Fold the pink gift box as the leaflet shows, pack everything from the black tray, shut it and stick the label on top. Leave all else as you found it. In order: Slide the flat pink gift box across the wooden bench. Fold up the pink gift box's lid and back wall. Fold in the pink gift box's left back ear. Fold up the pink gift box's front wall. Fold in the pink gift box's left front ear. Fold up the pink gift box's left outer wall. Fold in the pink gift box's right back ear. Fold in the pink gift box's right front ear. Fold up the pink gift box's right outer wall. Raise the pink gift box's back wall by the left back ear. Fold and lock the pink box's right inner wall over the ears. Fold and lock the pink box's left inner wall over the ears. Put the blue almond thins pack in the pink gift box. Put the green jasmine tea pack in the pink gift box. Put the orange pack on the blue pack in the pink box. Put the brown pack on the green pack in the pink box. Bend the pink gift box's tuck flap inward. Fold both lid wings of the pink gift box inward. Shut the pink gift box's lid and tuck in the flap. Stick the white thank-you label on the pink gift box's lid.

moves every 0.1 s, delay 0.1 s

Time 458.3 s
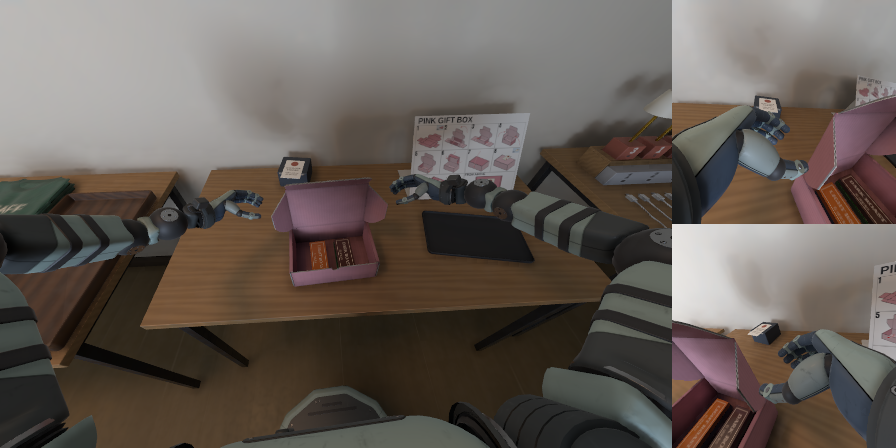C549 R541615374412546488487500599045t513511604i518568605m503568605r489568602e606568290 L445615360588547512513500401045t512490604i517432605m503432605r490432602e399550280

hold
hold
R489498500502498500500 L511499501502501501500
R479497500503497500500 L523498504503503501500
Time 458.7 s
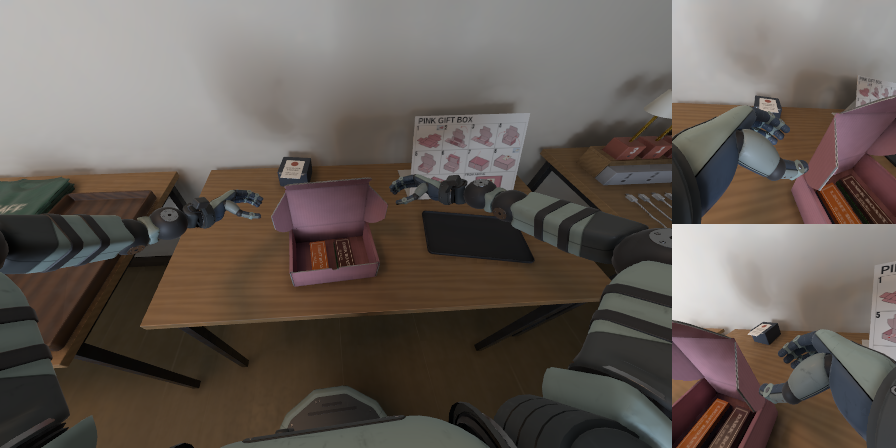C549 R541616374412547488487500599045t513511604i518568605m503568605r489568602e606568290 L445615361588547512513500401045t512490604i517432605m503432605r490432602e399550280

R471498498503497500500 L532498505
R467499495 L535498505502501500500
R466498492 L536499501
R468498490501500500500 L535499498t501500500
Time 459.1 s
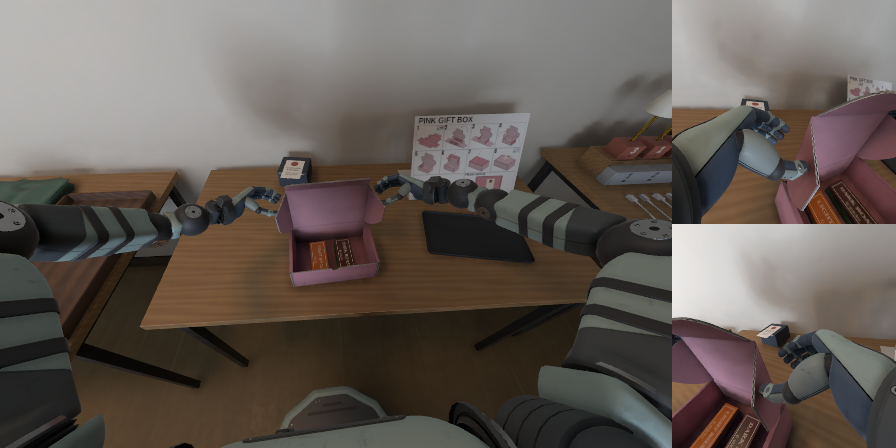C549 R528615373413547487483497599045t513511604i518568605m503568605r489568602e602568294 L459615363587547511510504401045t512490604i517432605m503432605r490432602e405549284

R470499489502500501500 L533499496501500500500
R473500487503500501500 L531500495503500500500
R479504484506500501500 L528503492506500500500
R485507482510500501500 L523507488509500501500t502500500
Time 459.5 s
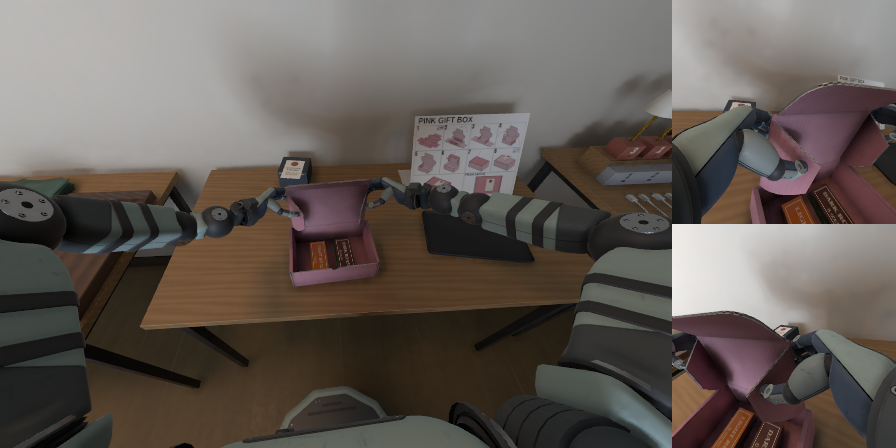C549 R517615369412547488483493598045t512511604i518568605m503568605r489568602e600567296 L472615362587547512510507401045t512489604i517432605m503432605r490432602e411548287

R492511480513500502500 L514511483512500502500
R498511482513501502500 L506512482514500502500
R500508488508501501500t501500500 L501509488510499501500
hold
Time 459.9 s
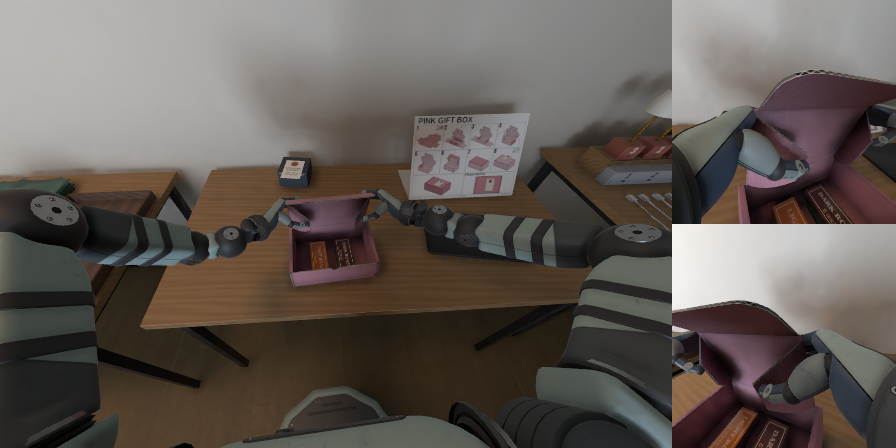C549 R514619362411546496484476596046t513510604i518568605m503568605r489568602e602571295 L477619357586547520509524403046t513490604i517432605m503432605r490432602e412553290

R500500499501500500500 Li501500500
Rt500501500
hold
R499500498 L500501498501500500500t499498501i500501500
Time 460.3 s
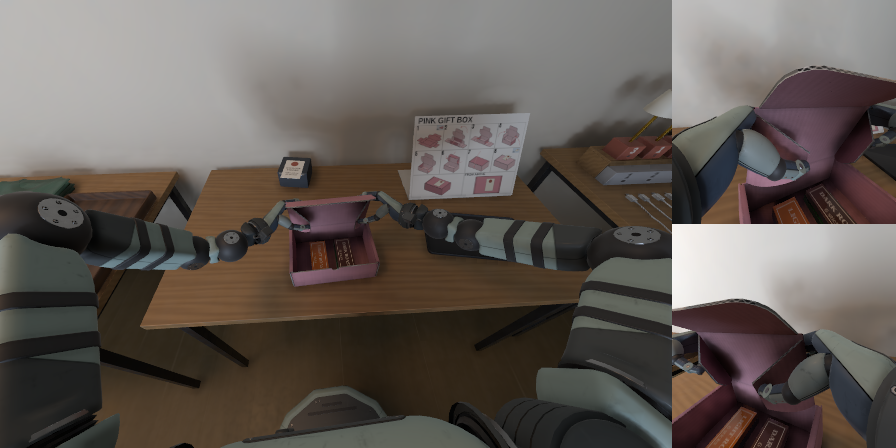C549 R514620362411546497484475595046t513510604i518568605m503568606r489568602e602572294 L477620356586546521509525404046t514490604i518432605m503432605r490432602e412554291

R500504495505500501500 L500505494505500501500
R501509490511501502500m500500499 L501510490510501501500
R501513487515501502500t499502500 L502513488514501501500t499498500
R501514485516501502500 L502515486517501502500i499502499m500501500r500502500
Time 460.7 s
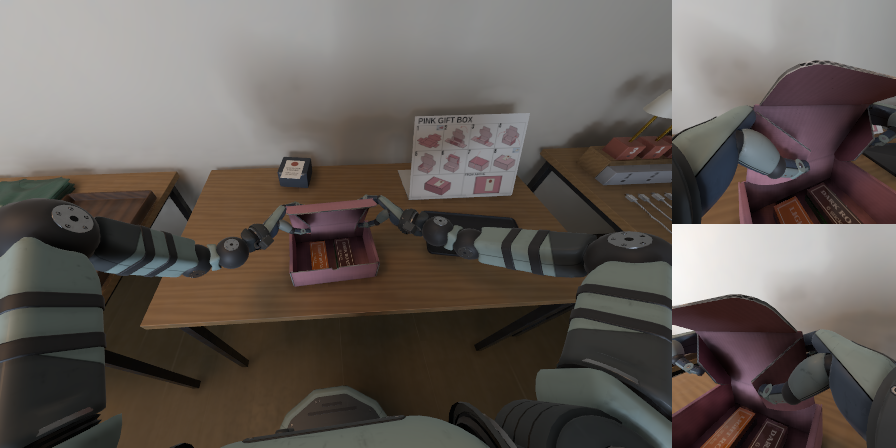C549 R515622359411545502485465593046t513510604i518568605m503568605r489568602e603575294 L478622354586545524508534406045t513490605i518432605m503432605r490432602e411558292

R501514485517501502500 L501515485517500502500t500493499i499505500m500502500r500506500
R502514485517501502500 L501515485517500502500t501488498i500507499m500504499e496541502
R501514485517500502500 L501515485517500502500t500492499i500505500m500503500r500502500e493545498
R501514486517500502500m500499501 L500516485517500502500i500506499m500504500e491545494
